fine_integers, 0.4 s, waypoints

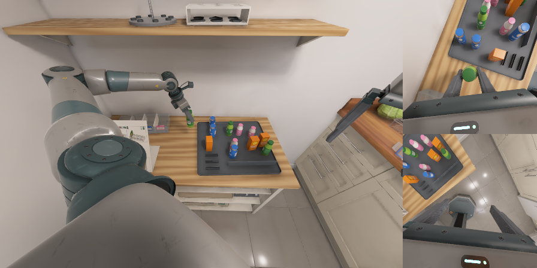R 515 -86 456, 0 0 -100, 0 -100 0, 128. L 501 545 194, 32 -10 -94, -29 -96 0, 42. Base. Head 45 47. Camera 111 59 717, 48 48 -73, 71 -71 0
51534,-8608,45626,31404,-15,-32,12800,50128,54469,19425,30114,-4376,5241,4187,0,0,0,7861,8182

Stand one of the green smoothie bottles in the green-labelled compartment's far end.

51525,-8591,45633,31408,-12,-9,12800,41894,70396,18884,31111,1785,5340,3190,1,-2,3,7834,8174
